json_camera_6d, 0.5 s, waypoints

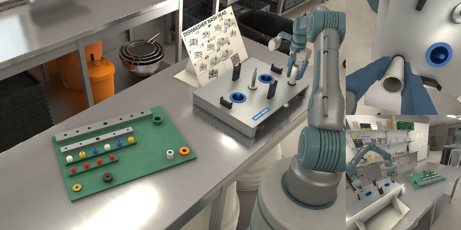R 554 -191 1674, 0 77 64, -70 -46 55, 30. Base. Camera 1041, 1 -77 -64
{"arm": {"position": [0.554, -0.191, 1.674], "rotation": [-0.718, 0.441, -0.539, -0.696, -0.460, 0.551], "gripper": 0.030}, "base": [0.000, 0.000, 0.000]}

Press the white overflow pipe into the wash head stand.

{"arm": {"position": [0.554, -0.186, 1.678], "rotation": [-0.718, 0.443, -0.536, -0.696, -0.463, 0.550], "gripper": 0.001}, "base": [0.000, 0.000, 0.000]}
